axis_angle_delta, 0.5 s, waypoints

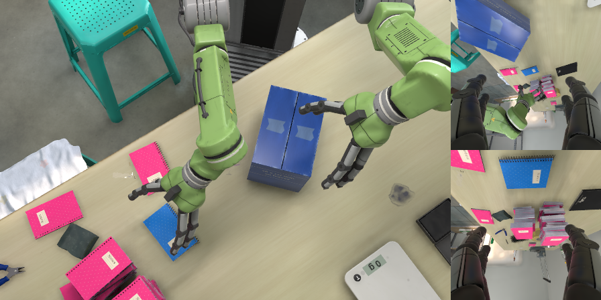R 795 -115 192, 52 -42 -74, 63 78 0, 126, tips 18 -74 147, 18 74 147, -18 74 147, -18 -74 147. L 621 176 363, 21 -45 -87, 91 42 0, 126, tips 18 74 147, 18 -74 147, -18 -74 147, -18 74 147. Camera 926 32 1148, -31 -4 -95, -20 98 2

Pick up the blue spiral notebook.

right position: 0.0 0.1 -13.3
left position: 0.0 0.0 -11.1
